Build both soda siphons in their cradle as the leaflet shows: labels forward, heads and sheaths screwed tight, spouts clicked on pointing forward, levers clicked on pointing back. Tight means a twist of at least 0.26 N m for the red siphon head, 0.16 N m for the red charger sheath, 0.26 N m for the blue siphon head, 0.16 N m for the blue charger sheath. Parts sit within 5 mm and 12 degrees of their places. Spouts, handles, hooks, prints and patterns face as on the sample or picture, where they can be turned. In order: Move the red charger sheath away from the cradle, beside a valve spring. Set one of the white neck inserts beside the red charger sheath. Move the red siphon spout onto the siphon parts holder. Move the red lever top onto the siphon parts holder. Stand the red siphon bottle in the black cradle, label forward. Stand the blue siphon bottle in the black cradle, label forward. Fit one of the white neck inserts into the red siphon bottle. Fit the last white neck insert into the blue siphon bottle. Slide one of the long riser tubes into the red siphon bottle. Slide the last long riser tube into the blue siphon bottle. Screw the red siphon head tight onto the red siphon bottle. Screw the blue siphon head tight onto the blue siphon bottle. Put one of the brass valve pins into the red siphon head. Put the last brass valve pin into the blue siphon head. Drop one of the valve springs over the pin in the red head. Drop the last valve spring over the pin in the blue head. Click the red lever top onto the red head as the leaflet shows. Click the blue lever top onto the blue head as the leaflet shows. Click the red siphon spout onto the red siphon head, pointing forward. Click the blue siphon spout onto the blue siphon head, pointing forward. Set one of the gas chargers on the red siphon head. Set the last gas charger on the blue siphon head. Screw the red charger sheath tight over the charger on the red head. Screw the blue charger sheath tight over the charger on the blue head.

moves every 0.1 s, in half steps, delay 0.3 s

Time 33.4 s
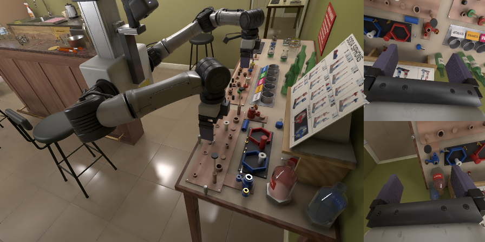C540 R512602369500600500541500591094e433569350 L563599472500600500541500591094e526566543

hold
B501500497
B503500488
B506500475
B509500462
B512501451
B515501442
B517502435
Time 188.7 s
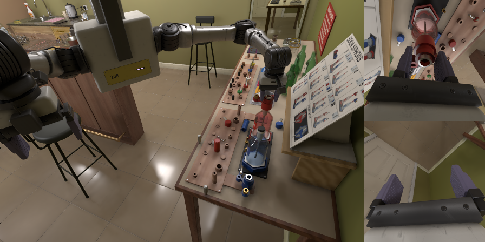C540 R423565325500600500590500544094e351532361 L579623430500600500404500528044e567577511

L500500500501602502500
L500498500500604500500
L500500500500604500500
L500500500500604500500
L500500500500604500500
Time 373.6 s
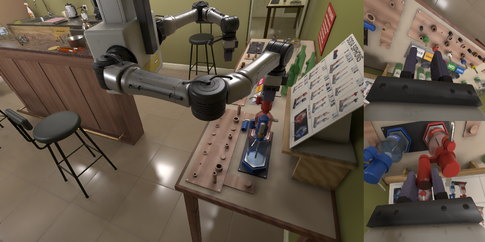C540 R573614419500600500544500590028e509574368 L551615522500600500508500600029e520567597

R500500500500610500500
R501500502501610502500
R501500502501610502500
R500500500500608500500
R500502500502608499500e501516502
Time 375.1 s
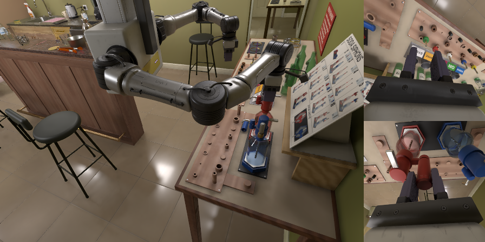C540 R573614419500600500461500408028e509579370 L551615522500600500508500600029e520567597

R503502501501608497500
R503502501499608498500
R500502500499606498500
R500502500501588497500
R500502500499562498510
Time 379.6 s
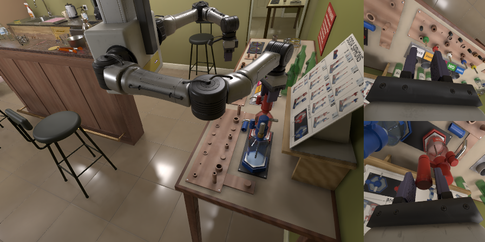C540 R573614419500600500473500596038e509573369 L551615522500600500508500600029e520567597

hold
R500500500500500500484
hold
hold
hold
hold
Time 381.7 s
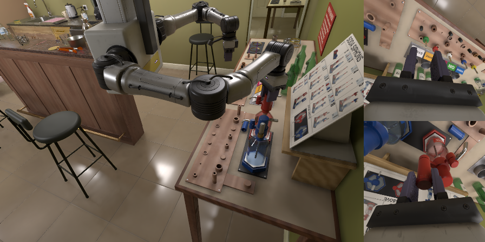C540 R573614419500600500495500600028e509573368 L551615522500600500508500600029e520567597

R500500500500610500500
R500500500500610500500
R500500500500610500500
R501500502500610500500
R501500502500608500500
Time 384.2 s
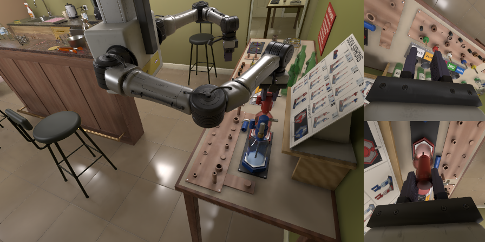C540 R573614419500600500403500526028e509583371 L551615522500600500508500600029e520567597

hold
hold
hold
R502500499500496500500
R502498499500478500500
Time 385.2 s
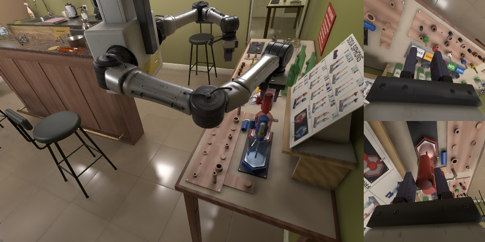C540 R573614419500600500408500538038e509583371 L551615522500600500508500600029e520567597

R500500500500398500500
R500500500500398500500
R500500500500398500500
R500500500500398500500
R500500500500398500500
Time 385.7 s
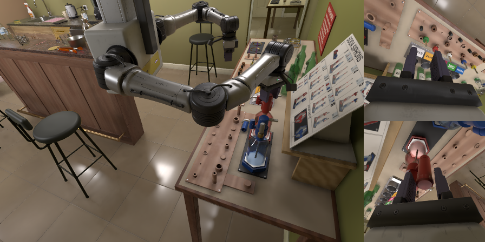C540 R573614419500600500414500449038e509580370 L551615522500600500508500600029e520567597

R500500500500398500500
R500500500500398500500
R500500500500398500500
R500500500500396500500
R500500500500400500500
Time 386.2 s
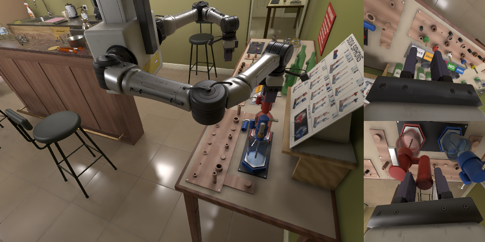C540 R573614419500600500492500400038e509578369 L551615522500600500508500600029e520567597

R500500500500420500500
R500500500500442500500
R500500500500468500500
hold
hold
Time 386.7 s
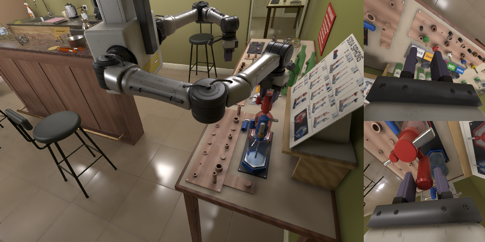C540 R573614419500600500573500432038e509576369 L551615522500600500508500600029e520567597

R500500500500500500484
hold
hold
hold
hold
hold
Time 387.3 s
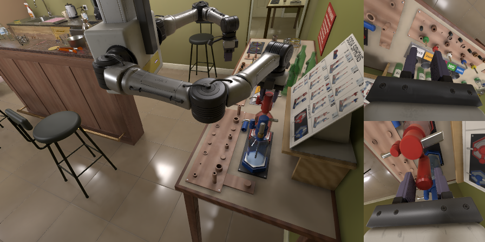C540 R573614419500600500582500443030e509576369 L551615522500600500508500600029e520567597

hold
hold
hold
hold
hold
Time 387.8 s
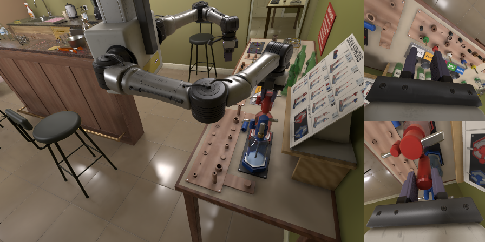C540 R573614419500600500582500443028e509576369 L551615522500600500508500600029e520567597

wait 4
R500500500500524500500
R500500500500550500500
R500500500500576500500
R500500500502596499500
R500500500502606499500
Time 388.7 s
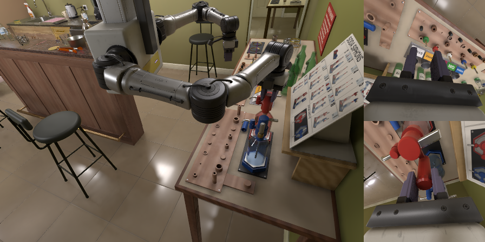C540 R573614419500600500570500429028e509576369 L551615522500600500508500600029e520567597

R500500500500608500500
R501502502500608500500
R501502502502608499500
R500502500502608499500
R501502502500604500500
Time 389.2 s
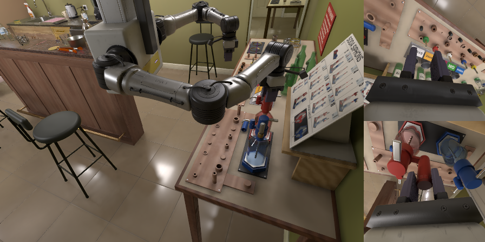C540 R573614419500600500482500402028e509578369 L551615522500600500508500600029e520567597

R501502502500586500500
R501502502501562497500
R500502500501534497500
hold
R501502502
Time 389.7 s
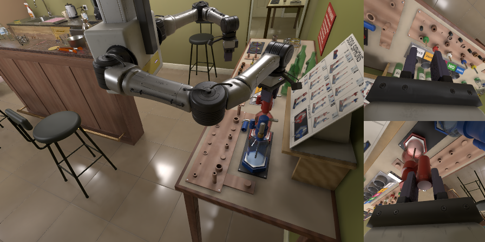C540 R573614419500600500417500445028e509580370 L551615522500600500508500600029e520567597

hold
R501502502500504500500
R501502502500522500500
R501502502501544497500
R501502502501570497500
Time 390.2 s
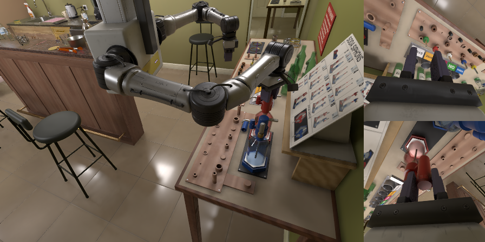C540 R573614419500600500412500453028e509580370 L551615522500600500508500600029e520567597

R501502502500588500500
R501502502500580500500
R502502499499562498500
R501502497500542500500
hold
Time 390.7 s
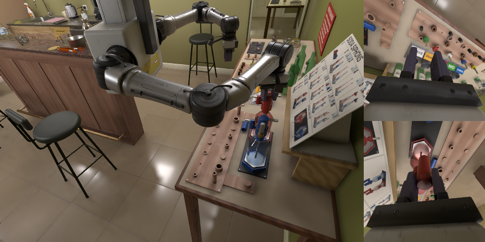C540 R573614419500600500400500509028e509581370 L551615522500600500508500600029e520567597

hold
R502502499500508500514
hold
hold
hold
hold
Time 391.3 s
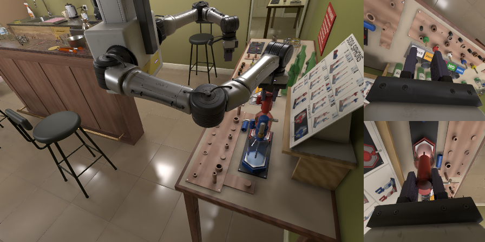C540 R573615419500600500403500524028e509582370 L551615522500600500508500600029e520567597

hold
R500498500
R500490500
R500478500
R500464500
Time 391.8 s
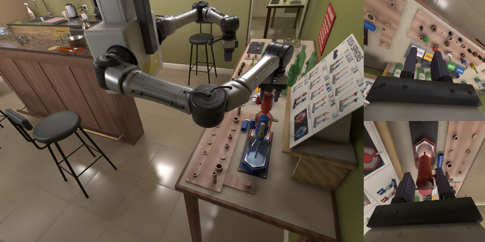C540 R573615419500600500404500527042e509582370 L551615522500600500508500600029e520567597

R499452503500500500504
R495442515e504446501
R490436531498500501500e509426507
R484438555496502501500e513428525
R477444577494504502500e517424541 Le500494500
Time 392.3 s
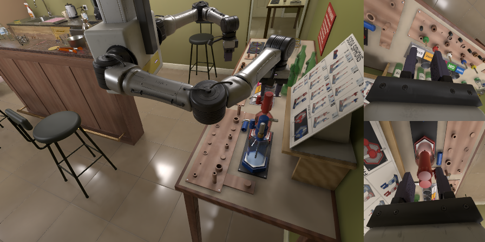C540 R573607419500600500404500527042e510578371 L551615522500600500508500600029e520567597

R473446589494502502500e517416551
R474446588494502502500e512416557
R474446586495504504500e509416567
R473446589495504504500e502418570
R471452591494502502500e499420579
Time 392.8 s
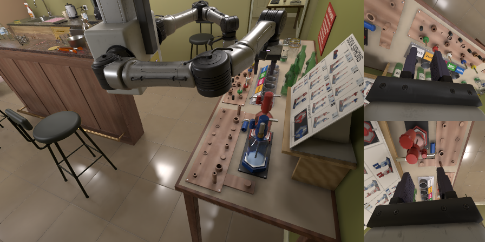C540 R567590438499600496404500529046e514553382 L551615522500600500508500600029e520566597

R473466591492502503500e495428585
R480504575491504503500e499464575
R488546555491506503500
R496582525493504505500
R504598501494504502500
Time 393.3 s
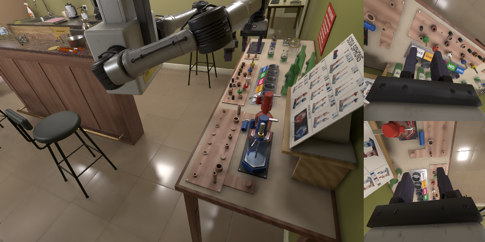C540 R561578459496599490405499532046e514535399 L551615522500600500508500600029e520566597

R508606487494504502500
R509606484494502502500
R509606484494502502500
R509604484494502502500
R509604484494502502500
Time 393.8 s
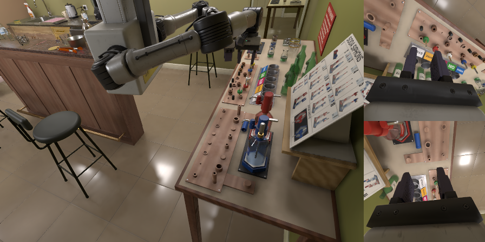C540 R561603465492598483407499536046e518547407 L551615522500600500508500600029e520566597

R511606483494504500500
R511604483494504500500
R509604484494502502500
R509604484494502502500e502578518
R508606482494502500500
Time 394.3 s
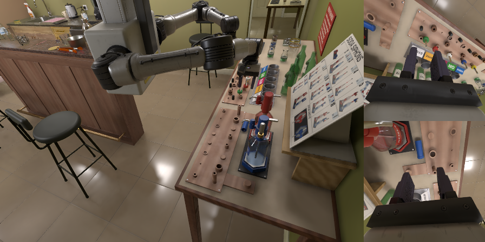C540 R563629461490597478408499539046e521560409 L551615522500600500508500600029e520566597

R507602485494502500500
R507596485494502502500
R505584485496502501500
R501570485
R500546487
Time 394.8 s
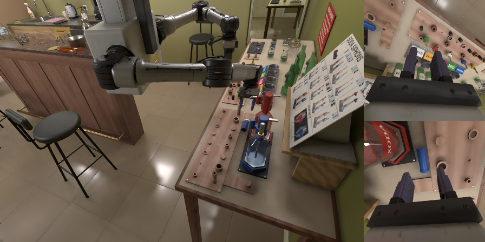C540 R566660456487595472409500541046e520584416 L551615522500600500508500600029e520566597

R499528492
R499512498
hold
hold
hold
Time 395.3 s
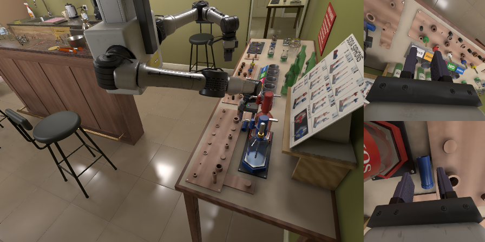C540 R566674453486595471409500542046e518592418 L551615522500600500508500600029e520566597

R499506496498502501500
R497514492
R497522492
R497524491
R497522492
R497518492
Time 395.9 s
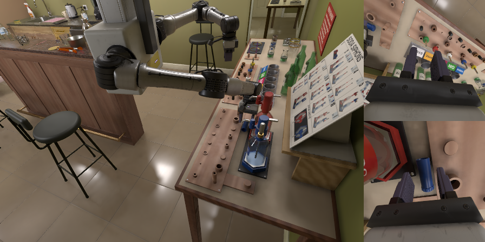C540 R565676452486594470409500542046e518594418 L551615522500600500508500600029e520566597

hold
R500502500
R501500502500500500477
hold
R500500500
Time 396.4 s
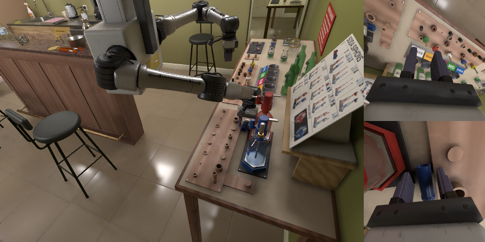C540 R565681450486594470409500542046e517596418 L551615522500600500508500600029e520566597

hold
hold
hold
hold
hold
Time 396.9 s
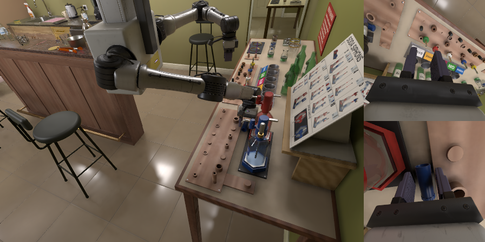C540 R565681450486594470409500542037e517596418 L551615522500600500508500600029e520566597

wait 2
R500490500
R500476500
R499456498
R496438499
R491416499
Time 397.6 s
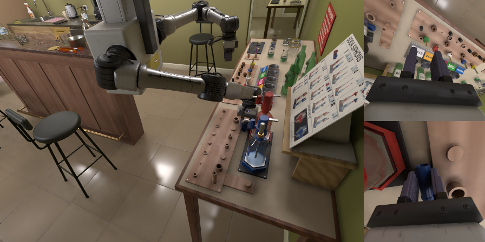C540 R565680450486594470409500542026e517596418 L551615522500600500508500600029e520566597

R485404501
R483400500e511416471
R482402502
R481400500e499362515 Le501502502
R480398499e492350524
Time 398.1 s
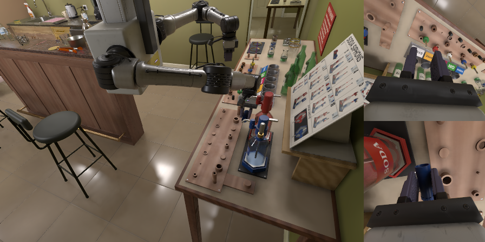C540 R562659450487595470409500542026e521577408 L551615522500600500508500600029e520566597

R484392497e482380504
R481396494503500501500
R483400483511498502500
R485404469520496503500
R489422447535492502500
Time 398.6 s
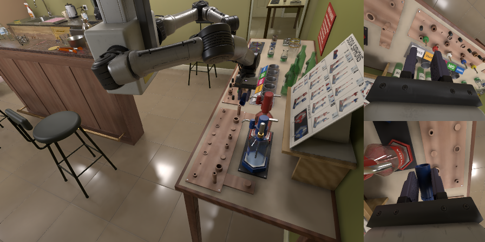C540 R558634450486595470409500542026e519549409 L551615522500600500508500600029e520566597

R495442427548486502500
R500466413556484501500
R503482408561484499500
R504488405563484496500
R503488403564484494500
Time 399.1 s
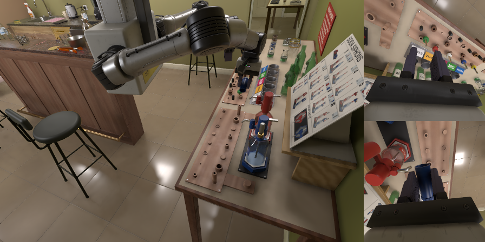C540 R554609437486599499406487532026e507538376 L551615522500600500508500600029e520566597

R505488402563484492500
R506486404562486490500
R506484404563488486500
R503484403562488484500
R503484409558490485500
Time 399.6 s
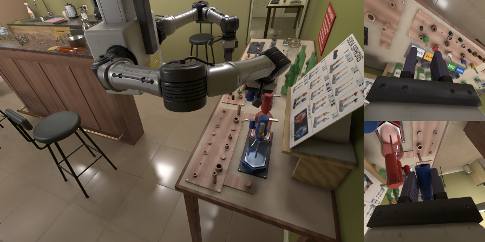C540 R555606413487586549403480510026e492554349 L551615522500600500508500600029e520566597

R504486418553492487500
R503496433543494489500
R502508448533496490500
R502516471519498493500
R502518489509500497500
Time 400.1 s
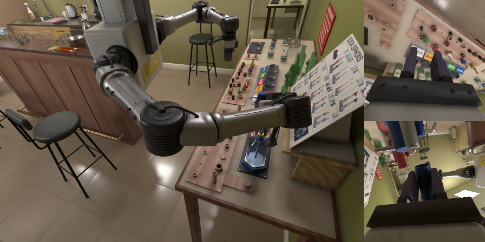C540 R556601386490546588401495491026e480575337 L551615522500600500508500600029e520566597

R501512497
R500506500
hold
hold
R500504500
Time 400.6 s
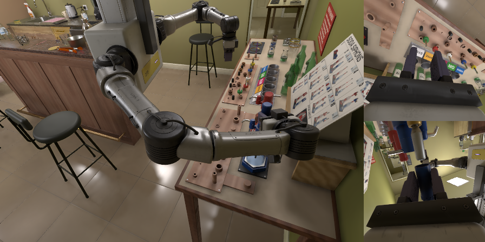C540 R556605380491534594401500490026e480579338 L551615522500600500508500600029e520566597

R499510498
R499514498
R500516500
R500522500
R500530500
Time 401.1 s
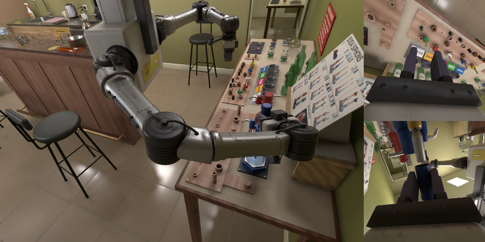C540 R556606380490534593401500490026e480579338 L551615522500600500508500600029e520566597

R500536500
R500538500
R500538500
R500534500
R500526500
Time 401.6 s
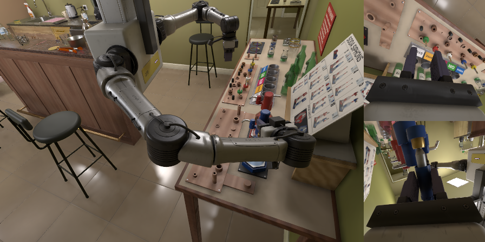C540 R556613380490534593401500490026e480583339 L551615522500600500508500600029e520566597

R500516500
hold
hold
hold
hold
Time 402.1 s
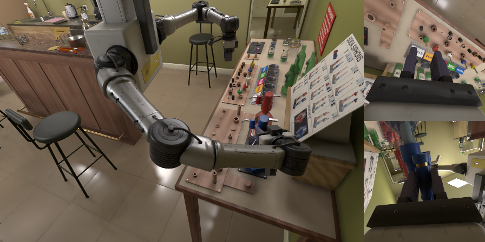C540 R556621380490534593401500490026e481586340 L551615522500600500508500600029e520566597

hold
hold
hold
hold
hold
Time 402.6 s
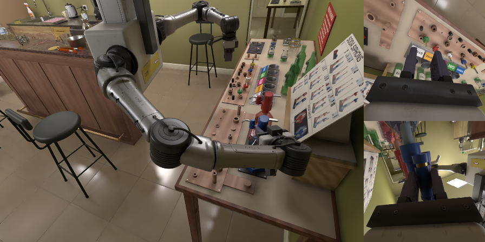C540 R556621380490534593401500490026e481586340 L551615522500600500508500600029e520566597

hold
R500504500498500501513
hold
hold
hold
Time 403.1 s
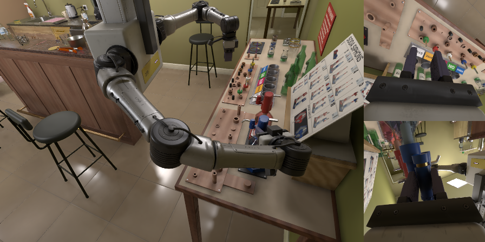C540 R556621380490534593401500490026e481586340 L551615522500600500508500600029e520566597

hold
R500500500500500500500
hold
R501494496
R501486491
